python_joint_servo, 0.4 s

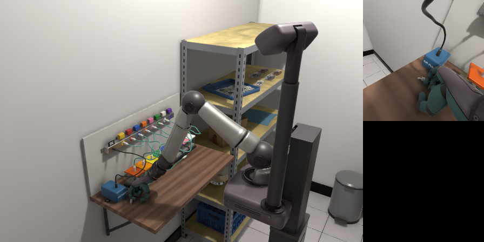R joints -16 56 -4 101 -59 -28 64, 556 218 863, -11 33 -94, 93 37 2, 11, tips 17 28 106, 18 65 107, 7 44 74, -10 40 66, -21 40 60. Torso joints 761. Base. Camera -328 1153 1854, 51 -76 -41, -83 -56 0
arm.servo_j([-0.280, 0.980, -0.073, 1.757, -1.023, -0.491, 1.111])
arm.gripper.move(0.011)
arm.move_thumb(0.017, 0.028, 0.106)
arm.move_index(0.018, 0.065, 0.107)
arm.move_middle(0.007, 0.044, 0.074)
arm.move_ring(-0.010, 0.040, 0.066)
arm.move_little(-0.021, 0.040, 0.060)
torso.move(0.761)
base.move(0.000, 0.000, 0.000)

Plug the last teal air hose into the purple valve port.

arm.servo_j([-0.263, 0.986, -0.072, 1.759, -1.051, -0.487, 1.126])
arm.gripper.move(0.012)
arm.move_thumb(0.018, 0.028, 0.106)
arm.move_index(0.016, 0.068, 0.109)
arm.move_ring(-0.010, 0.040, 0.067)
